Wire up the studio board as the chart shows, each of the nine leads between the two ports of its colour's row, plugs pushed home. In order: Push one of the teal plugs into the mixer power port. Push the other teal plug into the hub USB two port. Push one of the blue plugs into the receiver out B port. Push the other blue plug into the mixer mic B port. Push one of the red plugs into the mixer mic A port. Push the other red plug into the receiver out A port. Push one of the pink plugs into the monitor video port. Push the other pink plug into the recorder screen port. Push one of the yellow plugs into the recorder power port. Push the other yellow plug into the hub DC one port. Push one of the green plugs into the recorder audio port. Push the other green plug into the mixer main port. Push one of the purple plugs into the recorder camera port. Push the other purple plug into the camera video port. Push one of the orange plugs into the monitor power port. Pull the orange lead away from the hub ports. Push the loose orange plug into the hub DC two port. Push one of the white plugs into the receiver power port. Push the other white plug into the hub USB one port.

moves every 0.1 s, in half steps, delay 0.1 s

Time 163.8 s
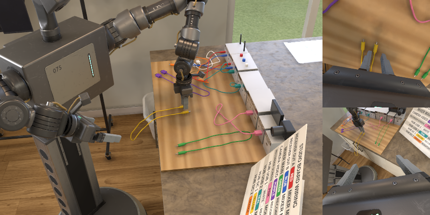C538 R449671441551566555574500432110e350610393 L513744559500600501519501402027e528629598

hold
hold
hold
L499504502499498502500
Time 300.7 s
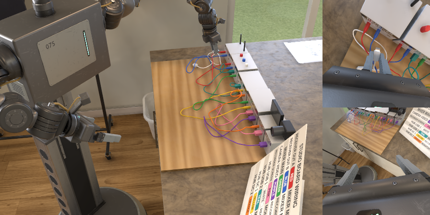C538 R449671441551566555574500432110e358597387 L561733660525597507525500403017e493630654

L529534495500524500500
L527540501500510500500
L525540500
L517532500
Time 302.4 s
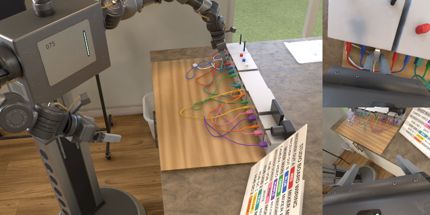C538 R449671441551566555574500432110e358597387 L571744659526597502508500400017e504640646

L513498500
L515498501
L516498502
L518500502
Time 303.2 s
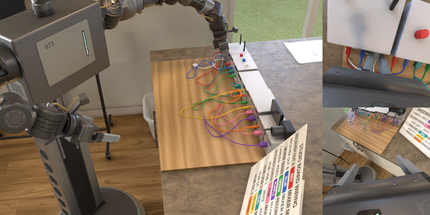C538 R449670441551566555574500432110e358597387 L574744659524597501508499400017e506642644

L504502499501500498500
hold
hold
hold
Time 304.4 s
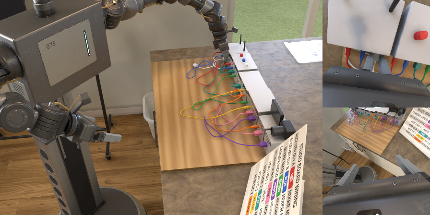C538 R450671442551566555574500432110e358597387 L574744659526596502508500400017e504641645

hold
L498498499500500500500
hold
hold
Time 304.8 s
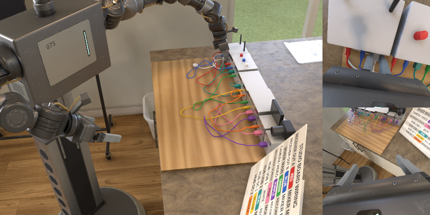C538 R449671441551566555574500432110e358597387 L574744659526596502508500400017e505641645

R500500500
hold
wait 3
L498498499500500500510
L498498499500500500508
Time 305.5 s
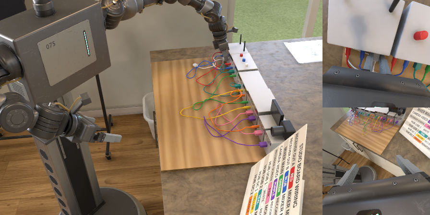C538 R450671442551566555574500432110e358597387 L574745659526596502508500400017e505641645

hold
hold
hold
L498490499
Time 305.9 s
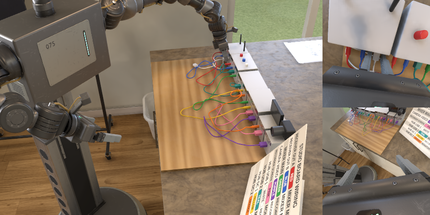C538 R449671442551566555574500432110e358597387 L573744659526596502508500400025e504641645

L494476498
L492456499
L491440501500500500508
L489438500500496500500
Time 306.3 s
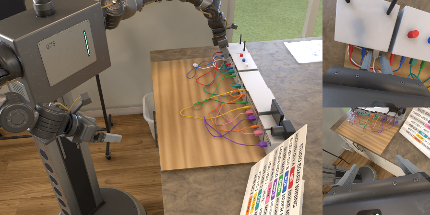C538 R450671442551566555574500432110e358597387 L572736659526596502508500400025e501636649

L485446499500488500500
L476464502499470502500
L466482505499452502500
L458494506499430502500
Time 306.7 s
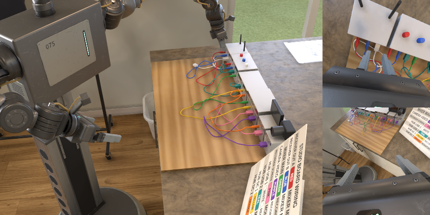C538 R449671441551566555574500432110e358597387 L567728660525597507528500404033e495631653

L451500506499414502500
L447500507499406502500
L447500507500402500500
L447500507500402500500e499510502
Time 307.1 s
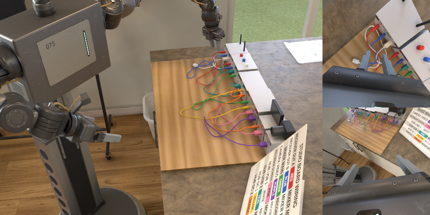C538 R449671442551566555574500432110e358597387 L557728661515597520580500440033e494630654

L447500507497400501500
L447500507497402501500
L447502507499402502500
L454506505500402500500
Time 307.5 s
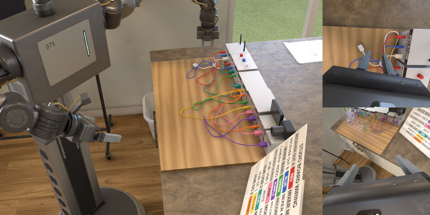C538 R450671442551566555574500432110e358597387 L546728662499597524600500506033e494632654

L463510504500402500500
L474516501499412502500
L483516500497428501500
L494512500500450500500
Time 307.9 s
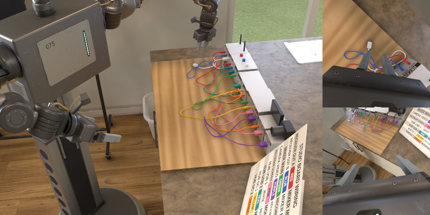C538 R449671441551566555574500432110e358597387 L540731663485597518577500563033e498634651

L498504499500470500500
L498500499500484500500
hold
hold
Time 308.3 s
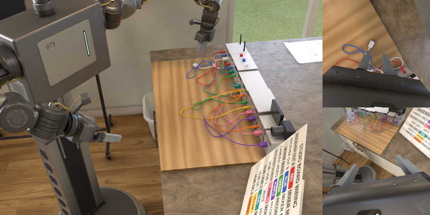C538 R449671442551566555574500432110e358597387 L539732663482597516567500574033e499635650

hold
L500502500500502500500
L498504495496508499500
L496506488492516497500
L490512480486528497500
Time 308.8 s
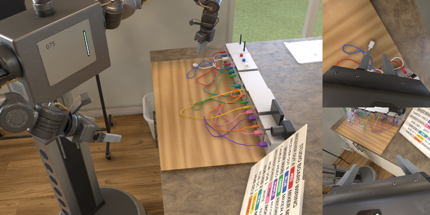C538 R450671442551566555574500432110e358597387 L539732662483597515570501571033e498634651

L486518474484536498500
L489520477485530499500
L495518485492518499500
L498514493496508501500
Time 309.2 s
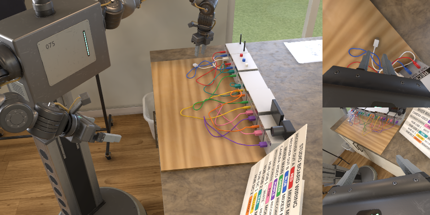C538 R449671442551566555574500432110e358597387 L537736658487599509583506555033e496633653

L499508497
L500504500
hold
hold
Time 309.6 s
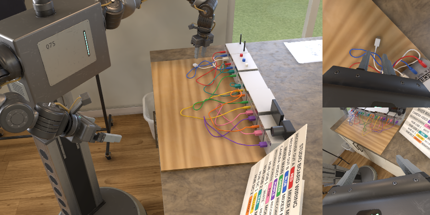C538 R450671442551566555574500432110e358597387 L537738657487599508584507553033e496633652

hold
hold
L492506510501500498500
L484514520504500495500e483502513
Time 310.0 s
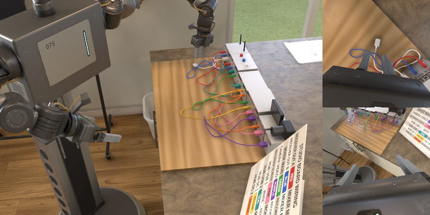C538 R450671441551566555574500432110e358597387 L537738658487599508584507553033e496633653

L481526523504500495500
L483538519504500495500
L486548514
L494552506
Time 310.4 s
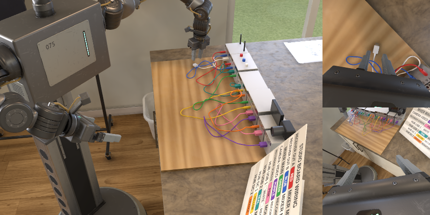C538 R449670442551566555574500432110e358597387 L533745662490599511584503553033e495635653

L497550501
L498540499
L498526499
L498512499
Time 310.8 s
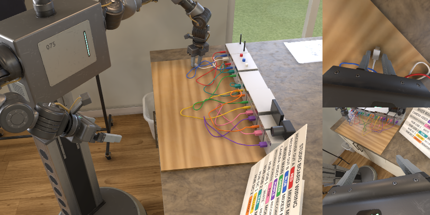C538 R450671441551566555574500432110e358597387 L533754662490599511584503553033e499638650

L498504499
hold
hold
L502500501500500500494
hold
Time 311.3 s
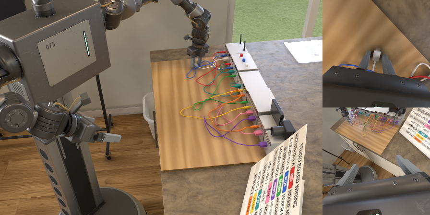C538 R450671441551566555574500432110e358597387 L533754662490599511585503553033e499638650

L500500500
hold
L498500499500500500494
hold
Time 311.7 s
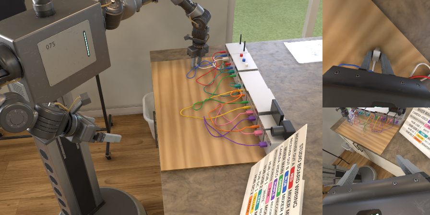C538 R449671442551566555574500432110e358597387 L533754662490599511585502553022e499638650

L500500500500500500494
hold
L500500500500500500494
hold
